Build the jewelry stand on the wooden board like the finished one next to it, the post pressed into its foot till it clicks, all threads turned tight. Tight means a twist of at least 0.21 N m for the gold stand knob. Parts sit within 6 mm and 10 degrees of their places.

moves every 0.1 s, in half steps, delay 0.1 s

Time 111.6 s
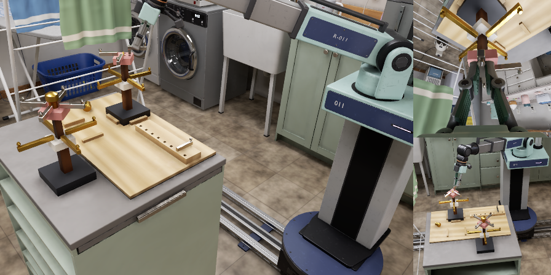C532 R453591533457590501498500400009e502546532

R497512499
R499514498
R500516500
R500516500
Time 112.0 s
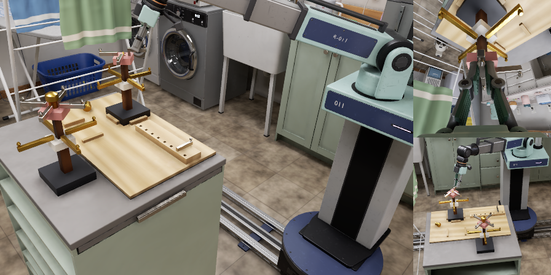C532 R453592533457590501498500400009e501547532

R500516500
R500516500
R500514500
R500510500
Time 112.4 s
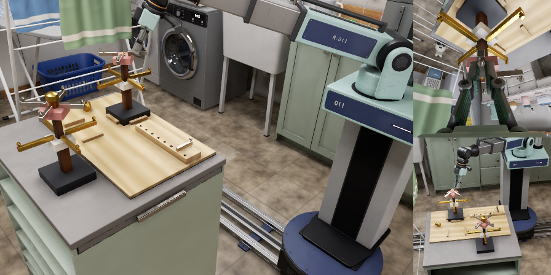C532 R453595533457590501498500400009e502549532

R500506500
hold
hold
hold
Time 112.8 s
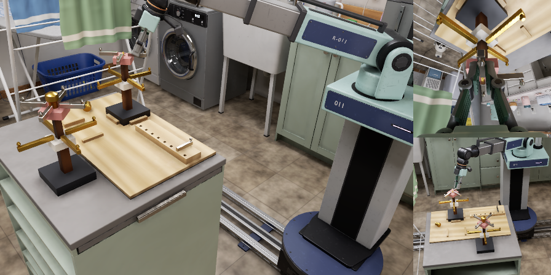C532 R453596533457590501498500400009e502550532

R500500500500502500511
hold
hold
hold
R500488500
